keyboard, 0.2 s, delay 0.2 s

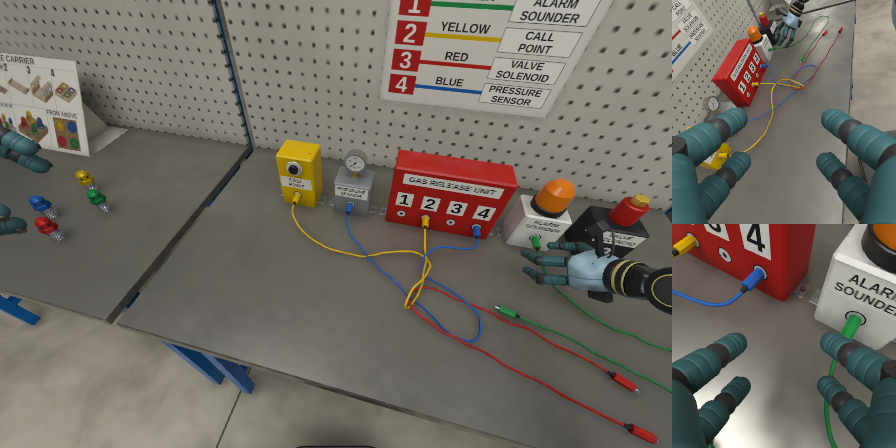R 437 499 350, -22 65 72, 95 -2 30, 50, tips 19 -33 131, 19 33 131, -19 34 131, -19 -34 131. L -307 177 208, 87 46 18, 0 36 -93, 51, tips 19 33 131, 19 -33 131, -19 -33 131, -19 33 131. Base. Head 0 48. Camera 1457, 0 74 67, 100 0 0

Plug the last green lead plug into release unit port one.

R> a12 f4 s15 i1 q8 j1
